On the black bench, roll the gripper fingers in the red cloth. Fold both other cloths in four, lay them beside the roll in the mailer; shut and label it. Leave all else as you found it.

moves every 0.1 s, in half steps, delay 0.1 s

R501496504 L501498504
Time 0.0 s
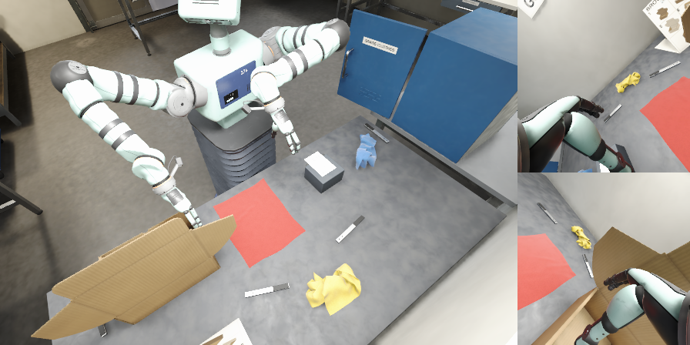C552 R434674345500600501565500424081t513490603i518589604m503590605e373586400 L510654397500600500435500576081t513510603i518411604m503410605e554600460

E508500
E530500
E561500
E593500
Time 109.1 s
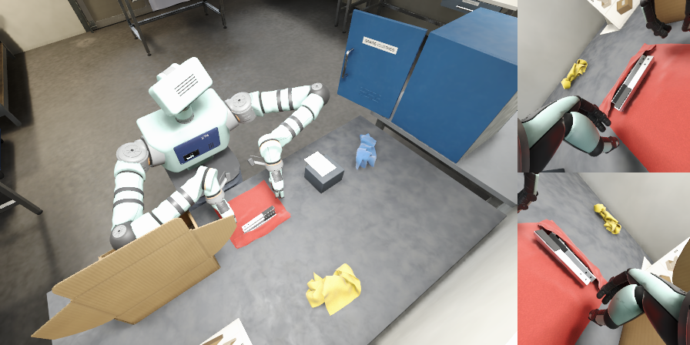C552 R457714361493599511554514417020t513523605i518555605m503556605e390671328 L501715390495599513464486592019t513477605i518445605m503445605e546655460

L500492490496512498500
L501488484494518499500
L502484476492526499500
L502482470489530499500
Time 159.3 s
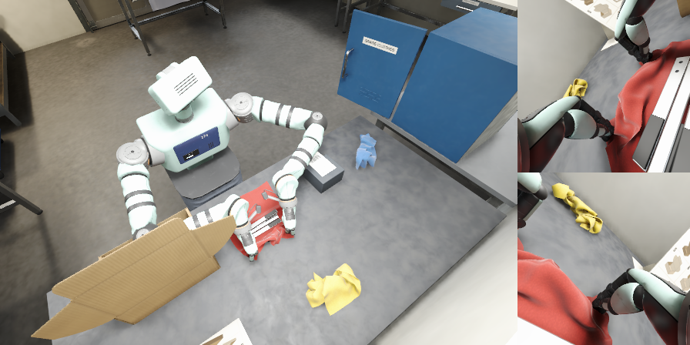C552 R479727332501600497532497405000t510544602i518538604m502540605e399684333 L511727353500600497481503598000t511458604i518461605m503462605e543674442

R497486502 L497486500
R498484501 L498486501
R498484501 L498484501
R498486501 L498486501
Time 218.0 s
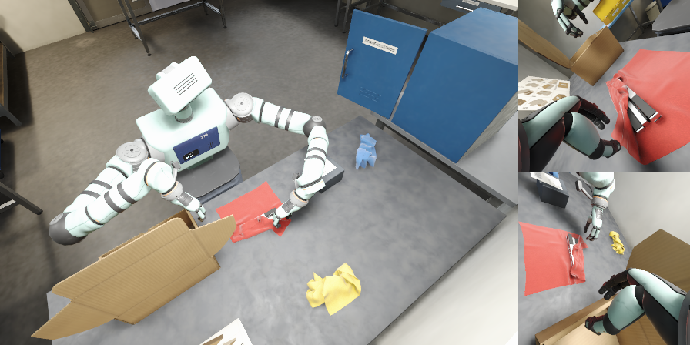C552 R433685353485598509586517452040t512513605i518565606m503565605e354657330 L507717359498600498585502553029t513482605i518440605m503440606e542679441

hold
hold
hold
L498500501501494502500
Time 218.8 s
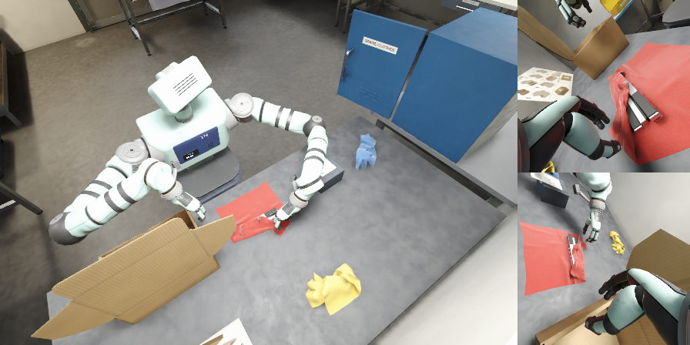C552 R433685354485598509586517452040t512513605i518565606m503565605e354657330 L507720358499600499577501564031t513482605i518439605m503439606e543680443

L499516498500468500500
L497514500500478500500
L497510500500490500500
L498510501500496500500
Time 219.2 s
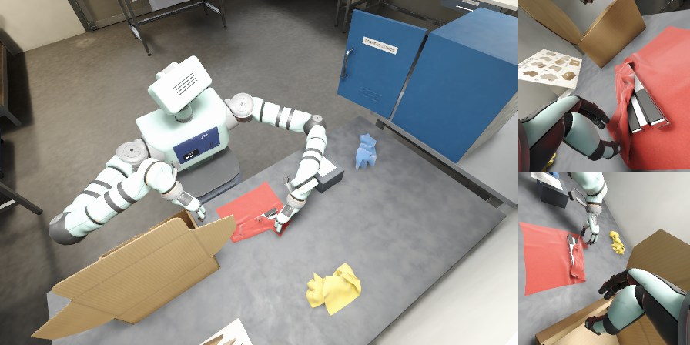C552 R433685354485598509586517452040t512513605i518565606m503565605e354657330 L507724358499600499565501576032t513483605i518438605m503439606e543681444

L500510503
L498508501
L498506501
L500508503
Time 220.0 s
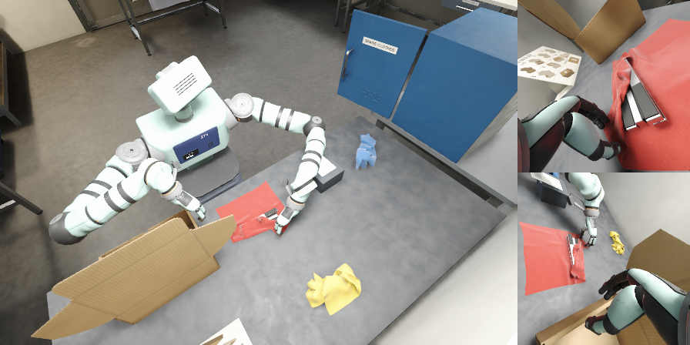C552 R433685354485598509586517452040t512513605i518565606m503565605e354657330 L507727358500600499564501577033t512484604i518438605m503438605e543683445

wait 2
L500502503t500497500i500502500m500501500
Lt501491499i500506499m500503499
L501502504t502482496i500512497m500507498
Lt503473491i499518495m500510497
L501502504t503475490i499516495m500510497
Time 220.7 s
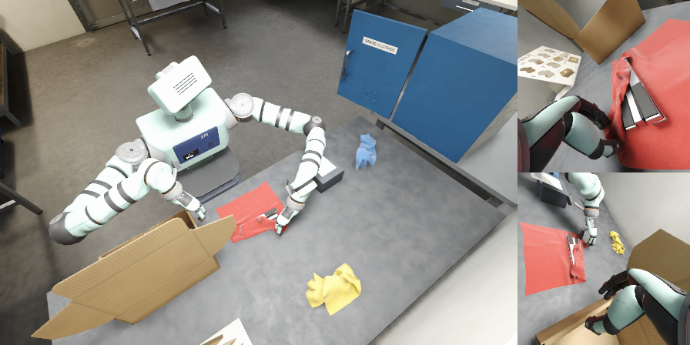C552 R433685354485598509586517452040t512513605i518565606m503565605e354657330 L507728358500600499564501577016t513473603i518446604m503443604e543683445

Lt502484493m500508498
L500496503t501491497i500507498
L500496503t500495499i500505499m500501501
Lt500496499m500501501
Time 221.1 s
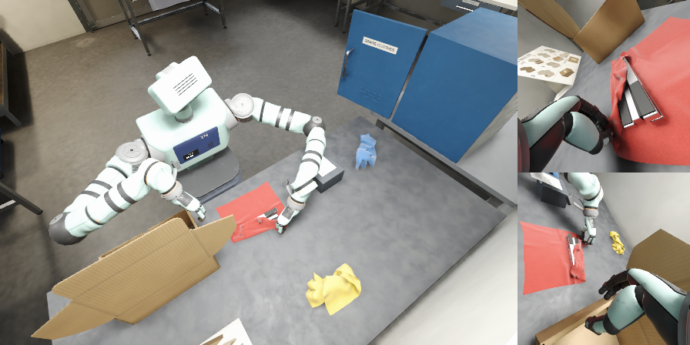C552 R433685354485598509586517452040t512513605i518565606m503565605e354657330 L507728358499600499564501577000t514463600i517451603m503451602e543683445

L501498504t500499500i500504499m500500501
Lt500499501i500504500m500501501
Lt499501501i500503500m500500501
L500498503t499502501i500502500
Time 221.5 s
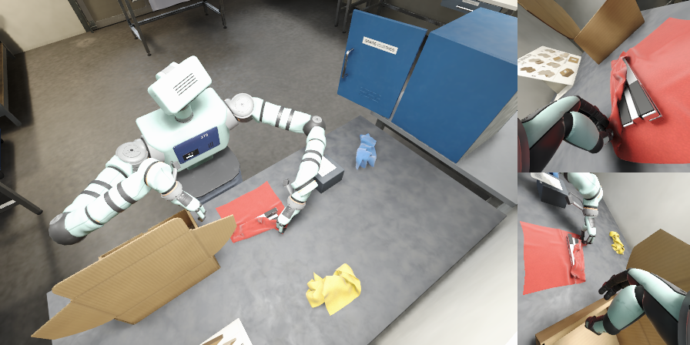C552 R433685354485598509586517452040t512513605i518565606m503565605e354657330 L508728359499600499564501577000t514464602i517452604m503452604e543683446

Lt499502501i500501500
Lt499503502i500500501
Lt500504502i500499501m500499501
Li501498501
Lt500503501i501499501m500500501
Lt500499500i500501500m500501500
Lt500497500i500502500m500502500
Lt500497499i500502499
Lt500497499i500502499m500502500
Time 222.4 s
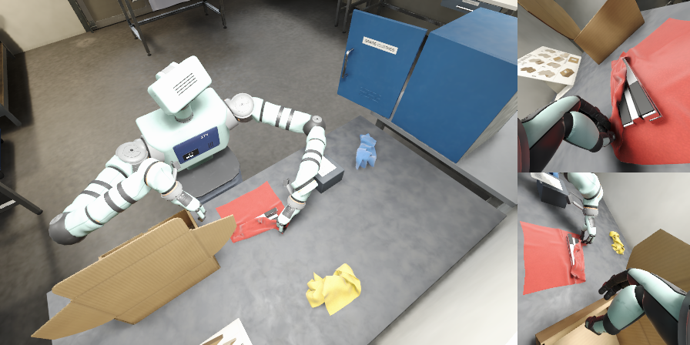C552 R433685354485598509586517452040t512513605i518565606m503565605e354657330 L508728359499600499564501577001t513466603i517454605m503452604e543683446

Li500502499
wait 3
L500498503
L500496503
L501492502
L500486503
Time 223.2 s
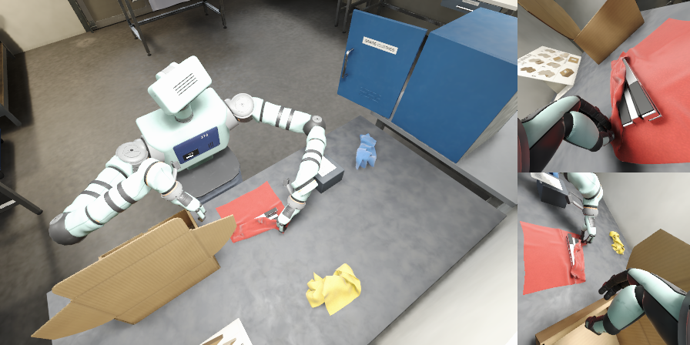C552 R433685353485598509586517452040t512513605i518565606m503565605e354657330 L508727359499600499564501577000t513466603i518454604m503454605e543682446

L501484504
L501484504
L499484506499500498500
L499484508498502497500
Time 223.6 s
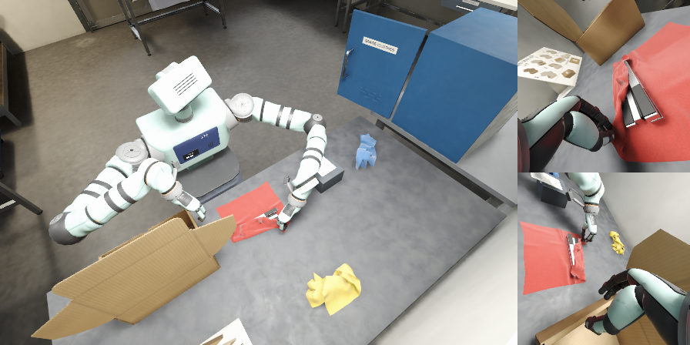C552 R433685354485598509586517452040t512513605i518565606m503565605e354657330 L508724359500600499564501577000t513466603i518454604m503454605e544681447

L500484510496502495500
L500484513495502494500
L499484516495504494500
L499484516495504494500
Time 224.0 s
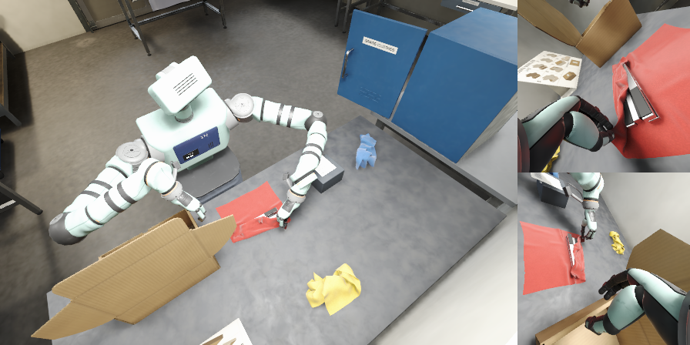C552 R433685354485598509586517452040t512513605i518565606m503565605e354657330 L508721362504600495566501575000t513466603i518454604m503454605e545679450

L501486514494504492500
L498488514494504492500
L497488515495504494500
L498490517495504494500
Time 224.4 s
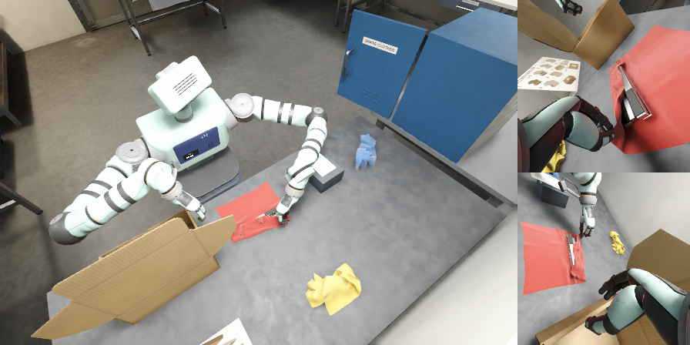C552 R433685353485598509586517452040t512513605i518565606m503565605e354657330 L509719365510599491568500573000t513466603i518454604m503454605e546677453

L498492517495504494500
L497494520495504496500
L497496520495504496500
L497496520495504494500
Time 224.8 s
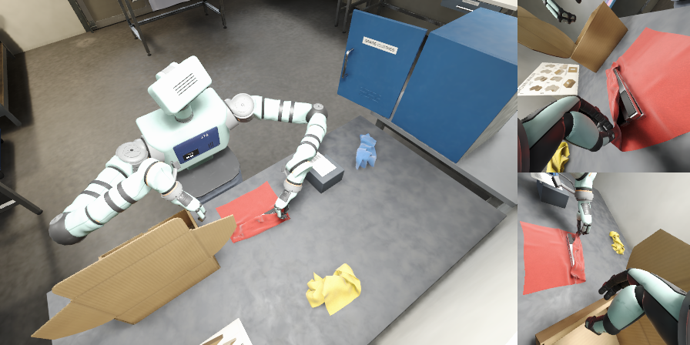C552 R433685354485598509586517452040t512513605i518565606m503565605e354657330 L509718368513598486570501571000t513466603i518454604m503454605e546676457

L496496518495504494500
L495498519494504495500
L495498519494504495500
L496498518496504495500
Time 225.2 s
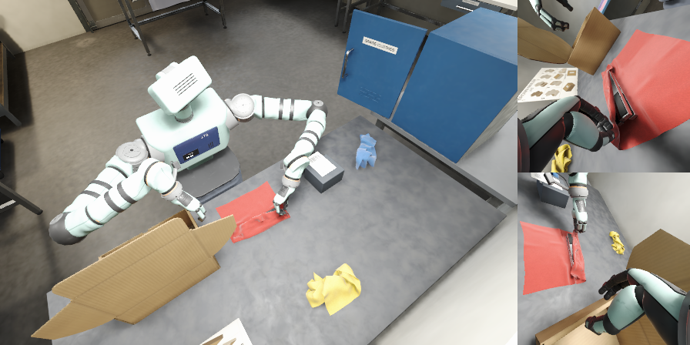C552 R433685354485598509586517452040t512513605i518565606m503565605e354657330 L508718372517597481573501569000t513466603i518454604m503454605e547675462

L496502518496502495500
L496504518496502495500
L496504518498502497500
L493504518496502498500
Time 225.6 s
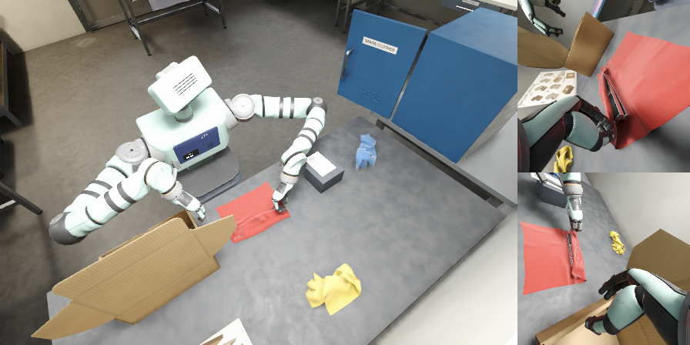C552 R433685354485598509586517452040t512513605i518565606m503565605e354657330 L508719376520596478574500567000t513466603i518454604m503454605e547675466

L493506518496502498500
L495506516498504497500
L495506516498502497500
L494504515498502497500
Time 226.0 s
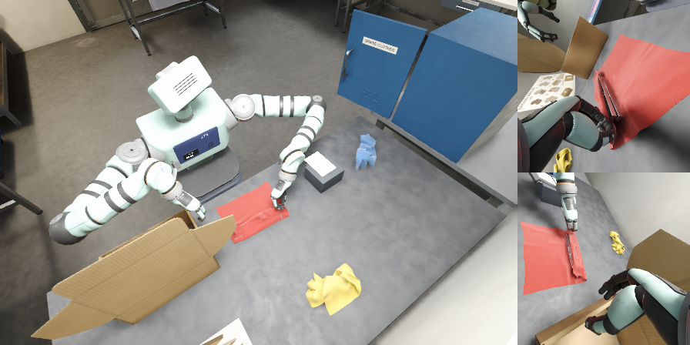C552 R433685354485598509586517452040t512513605i518565606m503565605e354657330 L507721379521595475575500566000t513466603i518454604m503454605e547675469

L496502511
L496502508499502498500
hold
hold
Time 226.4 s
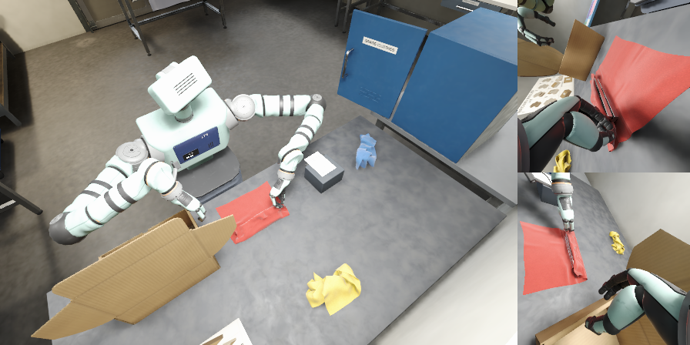C552 R433685354485598509586517452040t512513605i518565606m503565605e354657330 L506722380522594474576500565000t513466603i518454604m503454605e547675471

hold
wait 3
L498500504
L498504507
L498506507
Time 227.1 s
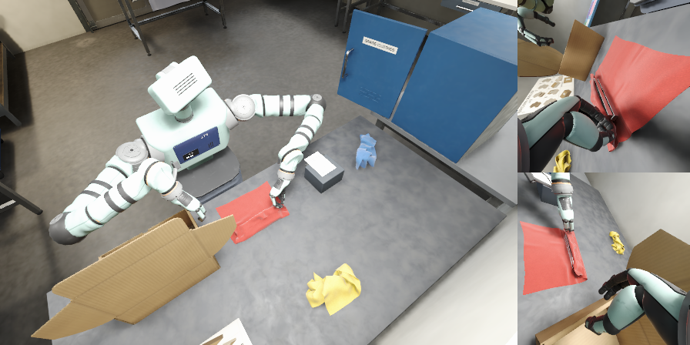C552 R433685354485598509586517452040t512513605i518565606m503565605e354657330 L506723381522594474576500565000t513466603i518454604m503454605e547676471

L496506508
L496504508
L498504507
L496506505
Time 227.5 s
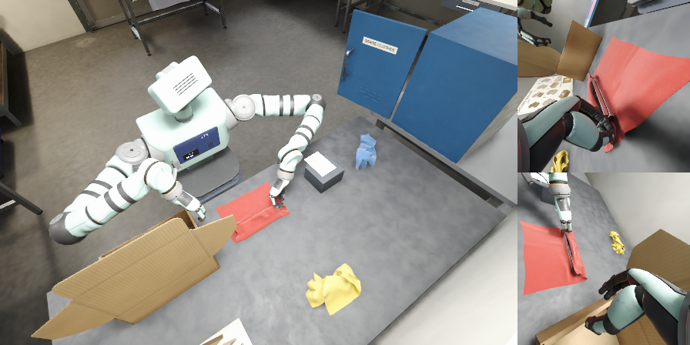C552 R433685354485598509586517452040t512513605i518565606m503565605e354657330 L506724382522594474576500565000t513466603i518454604m503454605e547676472

L495504506
L496502505
hold
hold
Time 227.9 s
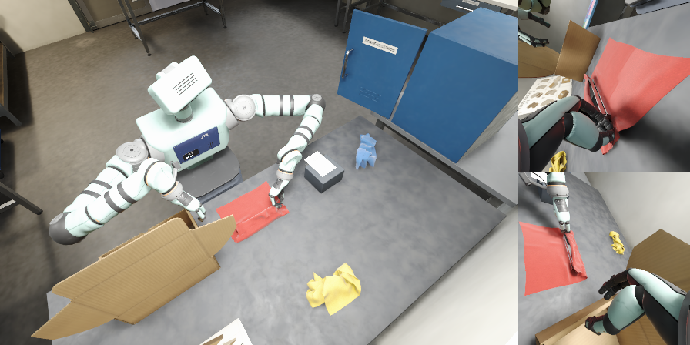C552 R433685354485598509586517452040t512513605i518565606m503565605e354657330 L505726383522594474576500565000t513466603i518454604m503454605e547677473

hold
hold
hold
Lt500502500i500499500m500498500
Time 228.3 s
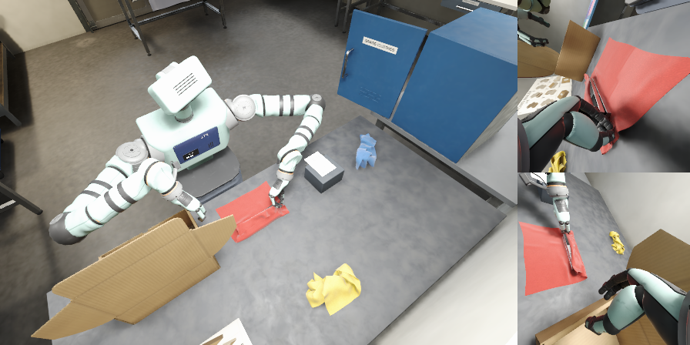C552 R433685354485598509586517452040t512513605i518565606m503565605e354657330 L505726383522594474576500565000t513466603i518454604m503454605e547677473

Lt500506502i500496501m500495501
Lt500507502i500495501
hold
Lm500498500
Lt500504500i500496500m500496500
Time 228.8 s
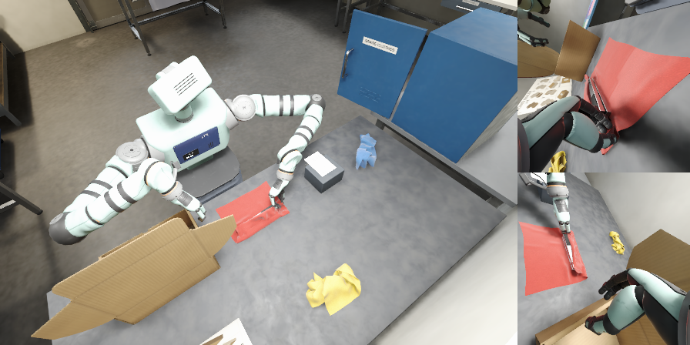C552 R433685354485598509586517452040t512513605i518565606m503565605e354657330 L505726383522594474576500565010t513472605i518449605m503449605e547677473

hold
hold
hold
hold
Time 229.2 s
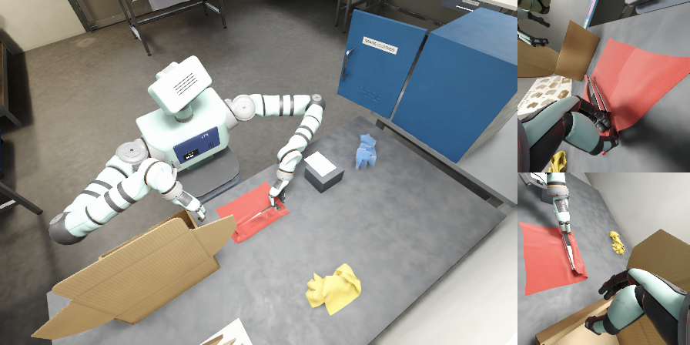C552 R433685354485598509586517452040t512513605i518565606m503565605e354657330 L505726383522594474576500565017t513475605i518446605m503446605e547677473

hold
Lt500503500i500497500m500497500
hold
Lt500503500
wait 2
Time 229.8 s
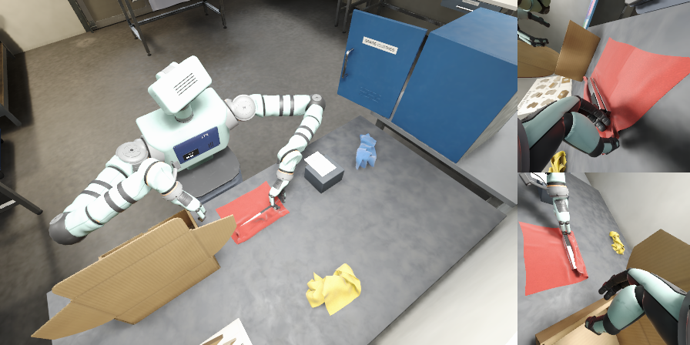C552 R433685354485598509586517452040t512513605i518565606m503565605e354657330 L505726383522594474576500565023t513478605i518443605m503443605e547677473

hold
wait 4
L497494502
L498490504
L496484505
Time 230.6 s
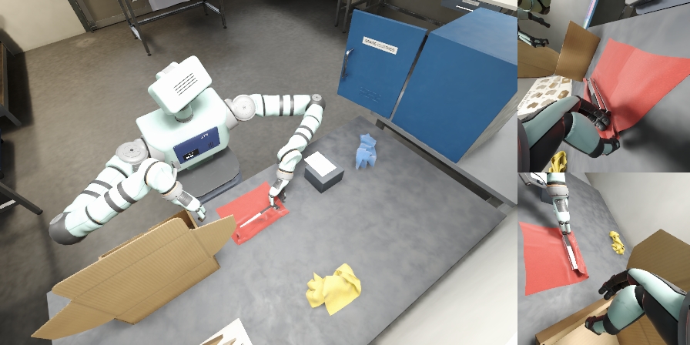C552 R433685354485598509586517452040t512513605i518565606m503565605e354657330 L505725383522594474576500565024t513479605i518443605m503443605e547676473

L495480506
L495480506
L494478505
L495472496505504504500
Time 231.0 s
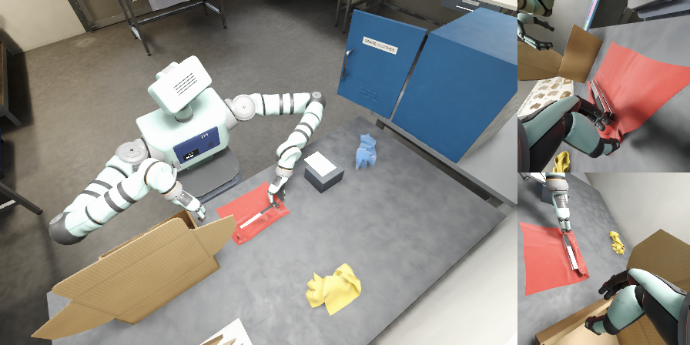C552 R433685354485598509586517452040t512513605i518565606m503565605e354657330 L504721384522594474576500565024t513479605i518443605m503443605e547674473

L494468489509508508500
L493468485510508510500
L494470482513508510500t500501500i500499500m500499500
L487474477513508510500
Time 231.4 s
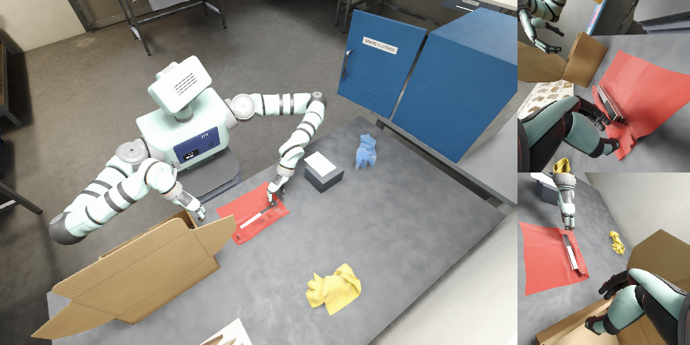C552 R433685354485598509586517452040t512513605i518565606m503565605e354657330 L503715381514597481580500561024t513479605i518442605m503442605e547672467

L481482472512508509500
L473490465509506508500t500501500i500499500m500499500
L470494460509504508500t500502500i500499500m500498500
L468496459510504507500i500499500m500499500
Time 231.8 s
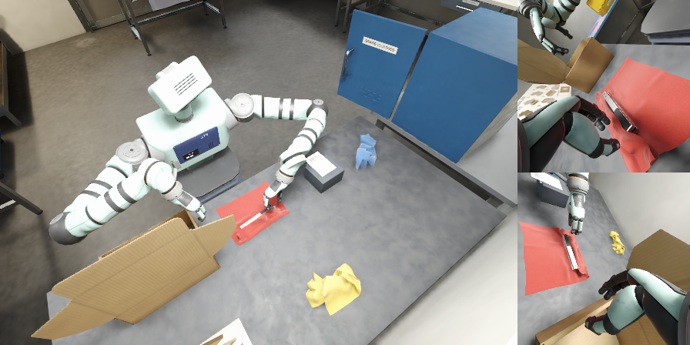C552 R433685354485598509586517452040t512513605i518565606m503565605e354657330 L498713373507599489582501557026t513480605i518441605m503441605e546674455

L467498460510504507500t500502500i500498500m500498500
L468498462509504508500m500499500
L470498465509504508500
L479498476506504505500
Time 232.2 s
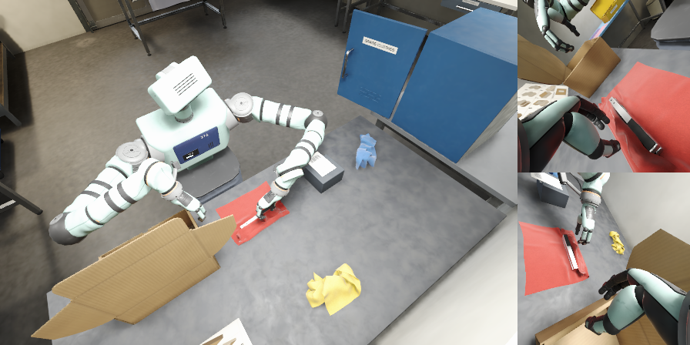C552 R433685353485598509586517452040t512513605i518565606m503565605e354657330 L491713365500600497584501554029t512482605i518439605m503440606e543676442

L486496485502502503500
L494496495
hold
hold
